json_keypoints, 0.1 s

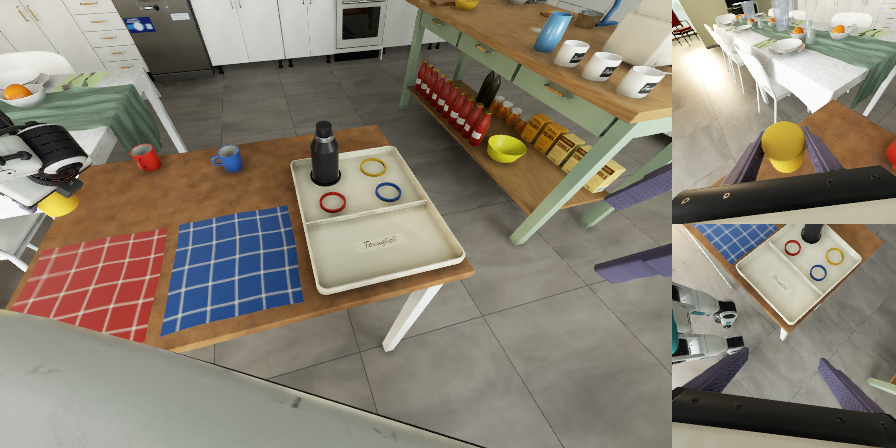R 413 -276 226, 12 28 -95, 92 -39 0, 128. L 367 734 83, 3 79 -61, 100 -4 0, 63. Base. Head 14 52. Camera 143 19 480, 60 15 -78, 25 -97 0
{"right": {"points": [398.8, -309.2, 340.8, 344.7, -247.1, 226.4, 480.8, -305.1, 226.2]}, "left": {"points": [364.2, 639.0, 156.7, 409.0, 732.1, 82.8, 325.9, 735.1, 83.2]}, "base": [0.0, 0.0, 0.000], "head": [0.249, 0.902]}

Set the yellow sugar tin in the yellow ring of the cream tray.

{"right": {"points": [398.6, -309.4, 340.8, 344.8, -247.3, 226.4, 480.5, -305.2, 226.2]}, "left": {"points": [365.8, 638.8, 164.5, 400.9, 732.3, 90.8, 337.0, 734.7, 91.1]}}
